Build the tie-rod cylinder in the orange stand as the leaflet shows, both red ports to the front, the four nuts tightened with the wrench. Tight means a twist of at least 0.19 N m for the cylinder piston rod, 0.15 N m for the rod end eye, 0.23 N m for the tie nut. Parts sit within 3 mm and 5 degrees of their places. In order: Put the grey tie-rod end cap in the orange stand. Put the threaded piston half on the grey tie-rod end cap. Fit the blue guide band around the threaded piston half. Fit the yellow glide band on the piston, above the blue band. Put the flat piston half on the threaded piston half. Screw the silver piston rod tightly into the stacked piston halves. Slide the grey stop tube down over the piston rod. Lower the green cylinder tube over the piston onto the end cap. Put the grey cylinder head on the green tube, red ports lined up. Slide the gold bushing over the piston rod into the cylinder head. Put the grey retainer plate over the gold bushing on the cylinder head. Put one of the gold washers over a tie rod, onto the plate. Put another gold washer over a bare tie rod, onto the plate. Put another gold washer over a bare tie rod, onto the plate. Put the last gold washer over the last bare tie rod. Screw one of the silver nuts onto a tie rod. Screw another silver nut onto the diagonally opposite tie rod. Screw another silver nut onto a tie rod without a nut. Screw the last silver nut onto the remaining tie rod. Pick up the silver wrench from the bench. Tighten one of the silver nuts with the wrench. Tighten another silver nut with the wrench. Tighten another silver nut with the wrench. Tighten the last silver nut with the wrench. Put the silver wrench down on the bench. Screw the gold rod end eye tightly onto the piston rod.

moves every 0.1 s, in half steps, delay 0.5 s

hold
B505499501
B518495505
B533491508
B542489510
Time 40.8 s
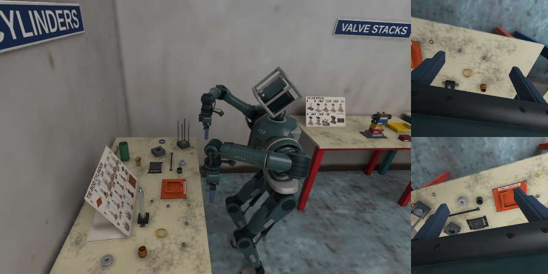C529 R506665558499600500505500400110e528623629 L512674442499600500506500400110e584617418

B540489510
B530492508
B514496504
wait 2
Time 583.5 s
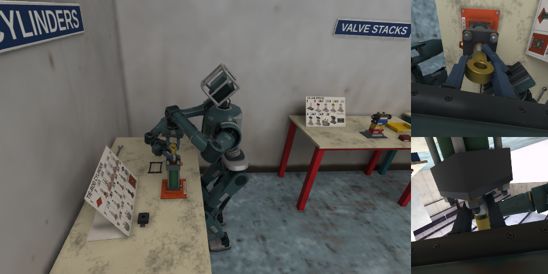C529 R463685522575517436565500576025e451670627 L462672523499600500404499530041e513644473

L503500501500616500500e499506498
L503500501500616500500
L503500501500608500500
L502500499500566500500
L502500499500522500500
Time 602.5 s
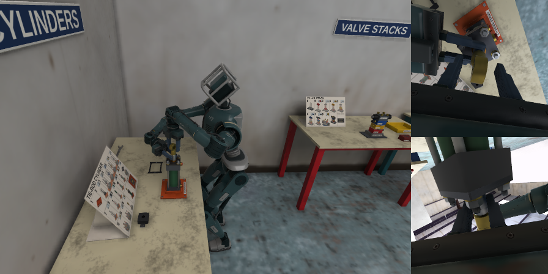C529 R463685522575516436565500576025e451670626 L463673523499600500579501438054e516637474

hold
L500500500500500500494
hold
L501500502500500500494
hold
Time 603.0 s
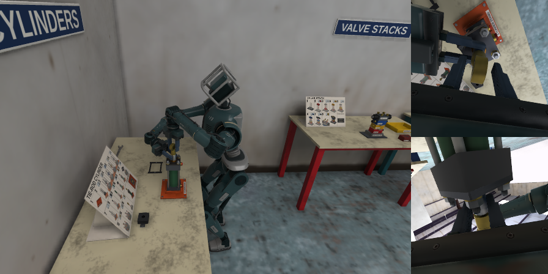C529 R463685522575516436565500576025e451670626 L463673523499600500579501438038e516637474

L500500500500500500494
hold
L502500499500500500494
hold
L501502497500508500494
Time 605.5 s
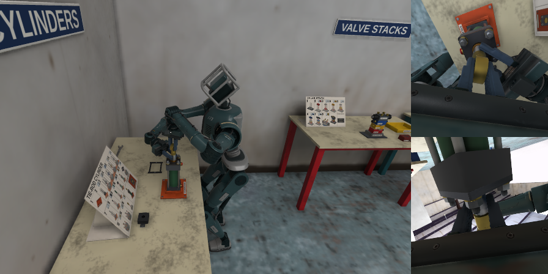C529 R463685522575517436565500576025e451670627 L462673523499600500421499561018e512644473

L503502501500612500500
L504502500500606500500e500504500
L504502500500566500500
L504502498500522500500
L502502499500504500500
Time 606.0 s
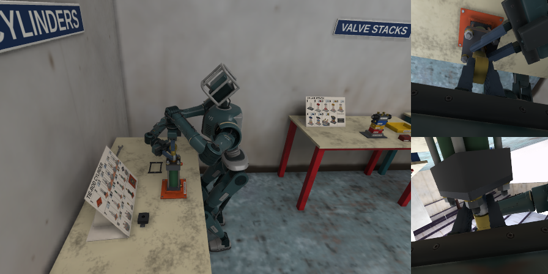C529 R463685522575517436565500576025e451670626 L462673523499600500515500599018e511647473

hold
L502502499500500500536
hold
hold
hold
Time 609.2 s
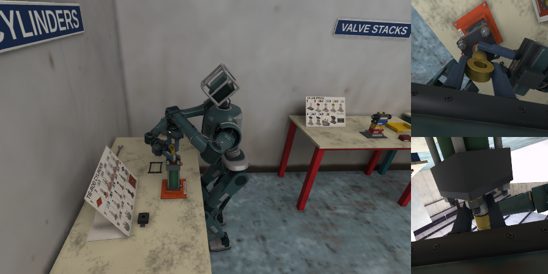C529 R463685522575517436565500576025e451670626 L462673523499600500421499561041e513644473

L500502500500604500500e498502501
L500502500500566500500
L503500501500526500500
hold
hold
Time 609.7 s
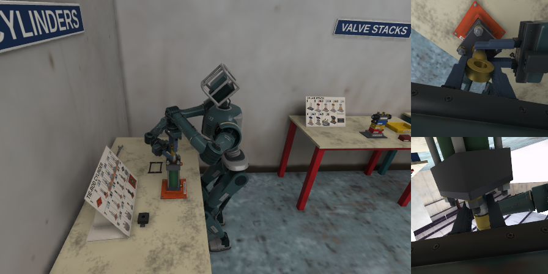C529 R463685522575517436565500576025e451670626 L462673523499600500455500589041e512645473

R501500502500498500512 L500500500500504500512
hold
hold
hold
hold
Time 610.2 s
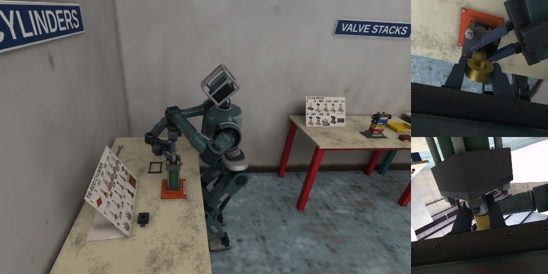C529 R463685522574517435566500575025e451670627 L462673523498600500491500600041e512646473

hold
R477494518 L500474500
R455490538 L502448499e495474509
R445488549 L507438491e508464508
R445486549 L514438477e523464503
R446486547 L524444459e542466497
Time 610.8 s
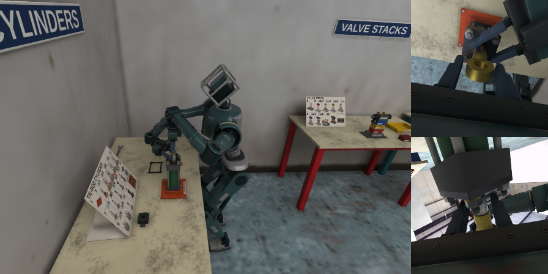C529 R463685522575517436565500576037e451670627 L462673523498600500493500600053e512646473

R449488543 L532450447e563464495
R452490542 L532456447e569460499
R455490538 L528462453e562462504
R470494526 L518474471e539474505
Le512490504
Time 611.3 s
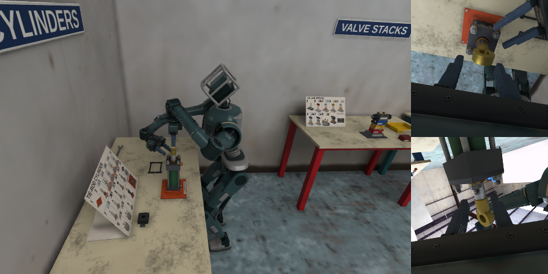C529 R452682532575516436565500576037e449669632 L464661521498600500493500600053e514639474

R500500500
L500500500
R500500500
L500500500
hold
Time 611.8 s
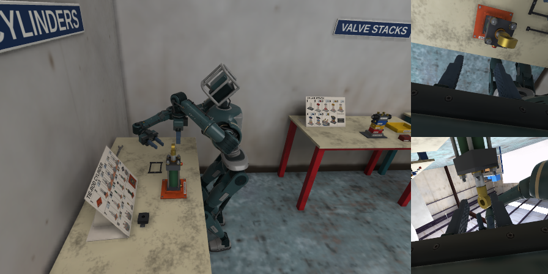C529 R440680542575517436565500576037e448667635 L472650508498600500493500600053e529630474

hold
hold
hold
hold
hold
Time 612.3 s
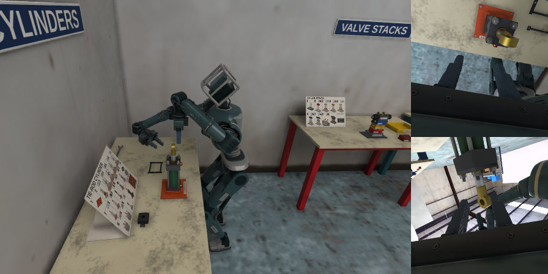C529 R440680542575516436565500576037e448667635 L472649508499600500493500600053e529630474

hold
hold
hold
hold
hold
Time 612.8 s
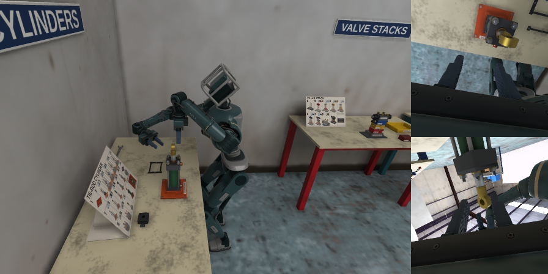C529 R440680542575516436565500576037e448667635 L472650508498600500493500600053e529630474

done
